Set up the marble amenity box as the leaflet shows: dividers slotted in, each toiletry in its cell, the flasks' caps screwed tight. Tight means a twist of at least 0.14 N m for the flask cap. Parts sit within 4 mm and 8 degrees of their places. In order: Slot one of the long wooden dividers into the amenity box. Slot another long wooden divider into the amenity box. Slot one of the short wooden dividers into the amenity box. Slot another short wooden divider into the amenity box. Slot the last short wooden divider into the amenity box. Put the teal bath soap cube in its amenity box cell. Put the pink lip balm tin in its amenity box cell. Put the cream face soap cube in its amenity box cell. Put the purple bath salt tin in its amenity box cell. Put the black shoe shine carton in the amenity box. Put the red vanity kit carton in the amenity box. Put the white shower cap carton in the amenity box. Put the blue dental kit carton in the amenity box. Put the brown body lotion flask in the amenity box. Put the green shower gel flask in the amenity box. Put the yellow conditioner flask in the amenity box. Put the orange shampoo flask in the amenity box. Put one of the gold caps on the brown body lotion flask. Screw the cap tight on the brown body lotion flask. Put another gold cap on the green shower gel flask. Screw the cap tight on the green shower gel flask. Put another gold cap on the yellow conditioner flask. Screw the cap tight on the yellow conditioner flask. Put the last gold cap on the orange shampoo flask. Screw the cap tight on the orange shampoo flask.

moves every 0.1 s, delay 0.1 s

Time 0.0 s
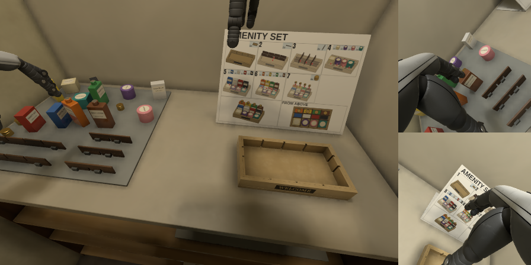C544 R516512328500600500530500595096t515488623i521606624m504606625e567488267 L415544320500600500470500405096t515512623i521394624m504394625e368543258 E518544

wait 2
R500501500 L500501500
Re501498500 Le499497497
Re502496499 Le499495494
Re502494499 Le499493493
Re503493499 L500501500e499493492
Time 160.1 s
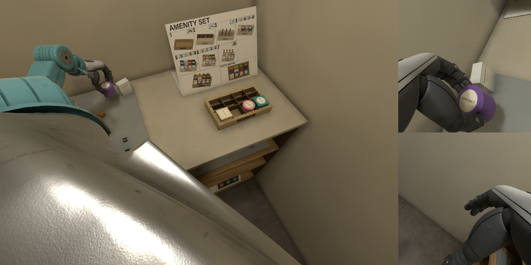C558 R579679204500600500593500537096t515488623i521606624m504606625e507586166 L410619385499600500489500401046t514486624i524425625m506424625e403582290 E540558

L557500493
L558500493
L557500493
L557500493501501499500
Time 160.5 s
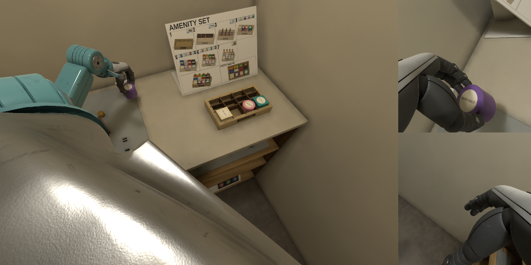C558 R579679204500600500593500537096t515488623i521606624m504606625e507586166 L434619382499600500489500401046t514486624i524425625m506424625e410588292 E540558

L557500493
L557500493
L557500493
L557500493
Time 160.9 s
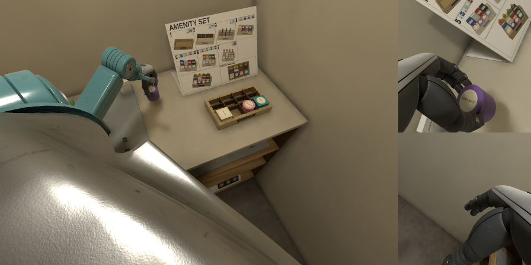C558 R579679204500600500593500537096t515488623i521606624m504606625e507586166 L457619380500600501489501401046t514486624i524425625m506424625e420593297 E540558

L557500493
L557500493501500499500
L557500493
L557500492
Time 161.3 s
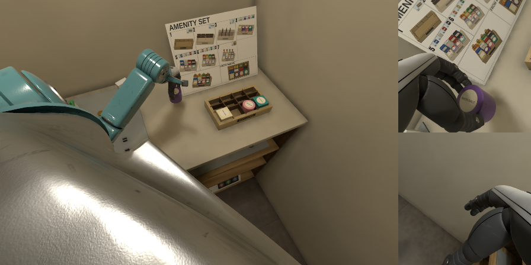C558 R579679204500600500593500537096t515488623i521606624m504606625e507586166 L481619377500600502489502401046t514486624i524425625m506424625e435597302 E540558

L557500492
L557500493
L557499493
L557499493
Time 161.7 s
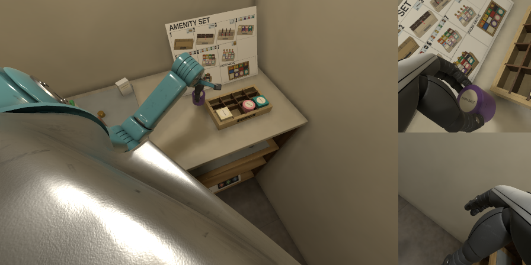C558 R579679204500600500593500537096t515488623i521606624m504606625e507586166 L505619374500600502489502401046t514486624i524425625m506424625e453599306 E540558

L558500493501501499500
L557502493e535490512
L552508493e525486518
L544513495e520486517
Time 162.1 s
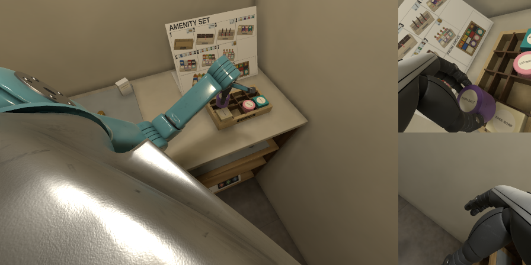C558 R579679204500600500593500537096t515488623i521606624m504606625e507586167 L529620371501600502488503401046t514486624i524425625m506424625e468595310 E540558

L528517496e511491511
L513515498e503496505
L502510500e499499501
L500503500
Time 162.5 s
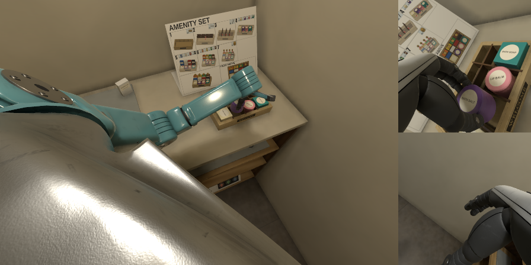C558 R579679204500600500593500537096t515488623i521606624m504606625e507586166 L540626370501600503488503401046t514486624i524425625m506424625e471593313 E540558

hold
hold
L500501500500500501500
L500503499
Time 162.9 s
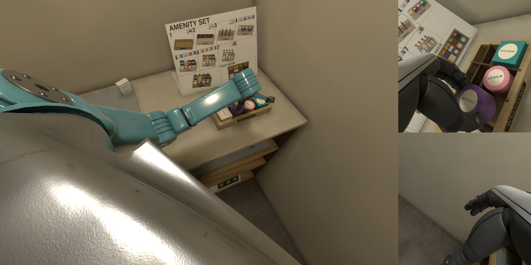C558 R579679204500600500593500537096t515488623i521606624m504606625e507586167 L539627370501600503488503401046t514486624i524425625m506424625e471593313 E540558

L500505499499500501500
L500505499499499501500
L500505500
L500505500500500501500
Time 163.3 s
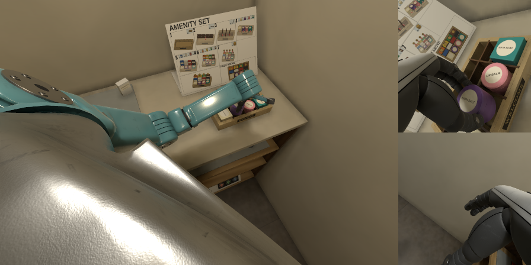C558 R579679204500600500593500537096t515488623i521606624m504606625e507586166 L540629370500600502489502401046t514486624i524425625m506424625e472593313 E540558

L500506500
L500505500
L500505500
L500506500
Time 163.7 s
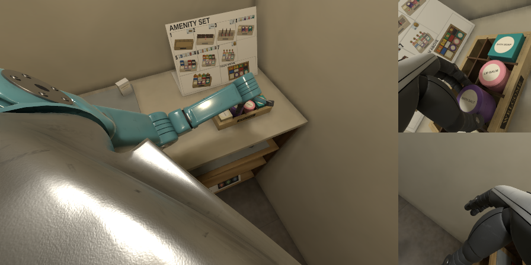C558 R579679204500600500593500537096t515488623i521606624m504606625e507586166 L539631370499600502488501401046t514486624i524425625m506424625e472593312 E540558

L500506500
L500506499
L500505499
L500505500e497500504
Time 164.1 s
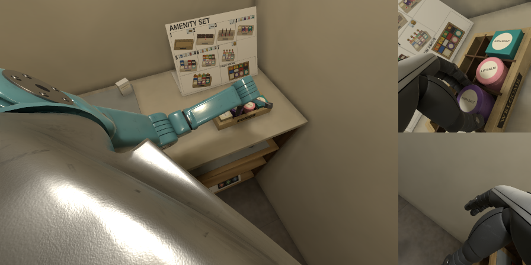C558 R579679204500600500593500537096t515488623i521606624m504606625e507586166 L539634370499600502488501401046t514486624i524425625m506424625e471594312 E540558

L500505500e497499505
L500506501e498499503
L500505500e499499501
L500504500e498499503
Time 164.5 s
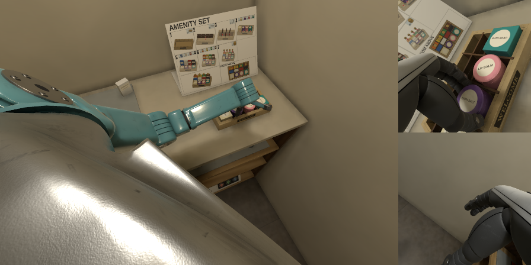C558 R579679204500600500593500537096t515488623i521606624m504606625e507586166 L539636370499600502488501401046t514486624i524425625m506424625e471593313 E540558

L500503500e498499503
Le498499501
L500500500
hold
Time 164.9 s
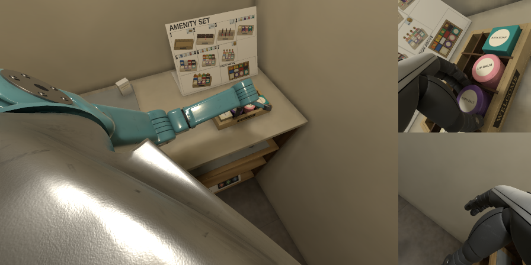C558 R579679204500600500593500537096t515488623i521606624m504606625e507586166 L540636370499600501489501401046t514486624i524425625m506424625e470593314 E540558

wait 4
L499500500t501486498i499507499m500507498
L499499500t500496500i500502500m500502500
Lt500501500i500499500m500499500
L500497500t500501500i500499500m500499500
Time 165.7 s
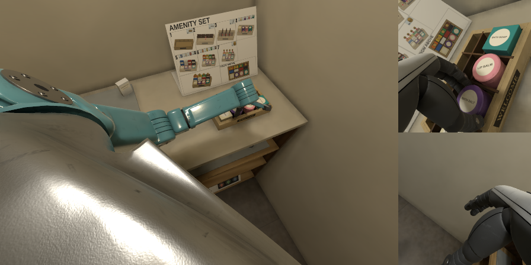C558 R579679204500600500593500537096t515488623i521606624m504606625e507586166 L539636370499600501488501401049t514488624i524424626m506423626e470593314 E540558

L500491500t500501500i500498500m500498500
L498485500t500502500i500498500m500498500
L489481502t500505500i500492500m500493500
L478480504500499500500t501503500
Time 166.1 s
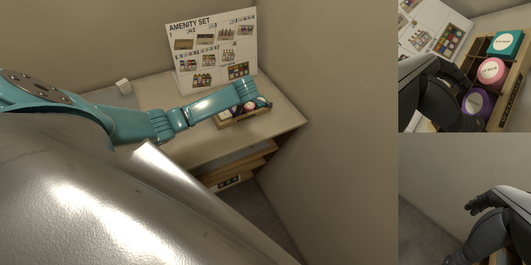C558 R579679204500600500593500537096t515488623i521606624m504606625e507586166 L538630370499600502488502401055t514490624i525420626m506420626e468592315 E540558

L462484506499495499500
L450489508499491498500
L447494509499486497500
L450496508499482496500t501499500i499500500
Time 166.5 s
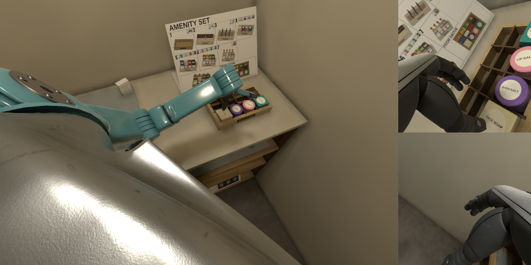C558 R579679204500600500593500537096t515488623i521606624m504606625e507586166 L519625373502600501500501400061t514492624i524416626m506416626e455594314 E540558

L456497507499480496500
L461497506500480496500
L464497506500480497500
L464497506500480497500
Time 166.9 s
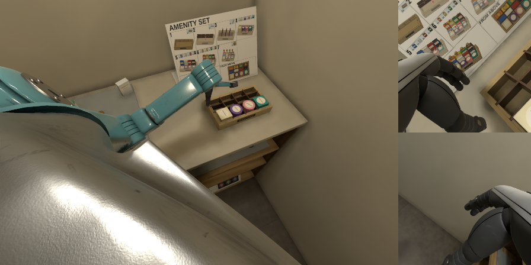C558 R579679204500600500593500537096t515488623i521606624m504606625e507586166 L502624375508600502529499404060t515491624i524416626m506416626e447596311 E540558

L464497506500480496500e486502495
L464497505501481496500
L463497505501481496500
L464497505501480496500
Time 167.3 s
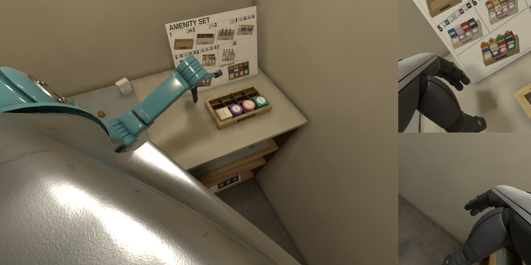C558 R579679204500600500593500537096t515488623i521606624m504606625e507586166 L487622378513599506554498416060t515491624i524416626m506416626e442596308 E540558

L464497505502480497500
L465498505502480497500
L464497504502480497500
L464497503502480497500
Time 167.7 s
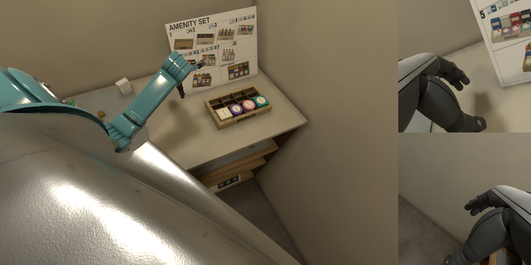C558 R579679204500600500593500537096t515488623i521606624m504606625e507586166 L472621380516598512576496435060t515491624i524416626m506416626e439597305 E540558

L464497503503480497500e492500494
L464497502503480497500e492500495
L464497502504481498500
L465498501504481498500
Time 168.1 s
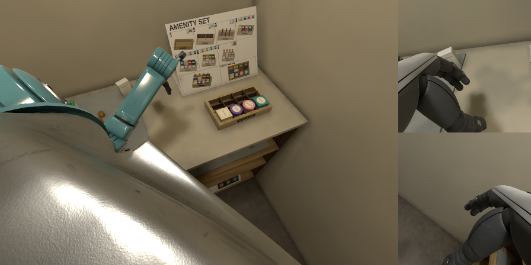C558 R579679204500600500593500537096t515488623i521606624m504606625e507586166 L457619381516596521591494459060t515491624i524416626m506416626e436598302 E540558

L465497501504480498500
L464497500503480498500
L464497500503480499500
L465497500504480499500
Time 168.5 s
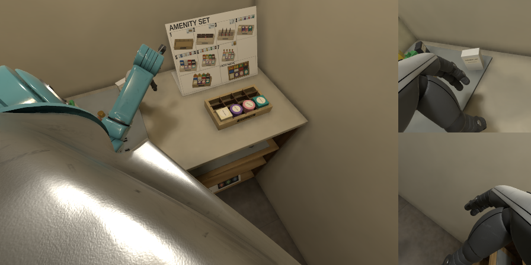C558 R579679204500600500593500537096t515488623i521606624m504606625e507586166 L442618381511595530599493486060t515491624i524416626m506416626e435598301 E540558

L465497499504480499500
L465498498504480499500e495498500
L465497498504480500500
L465497498505481500500
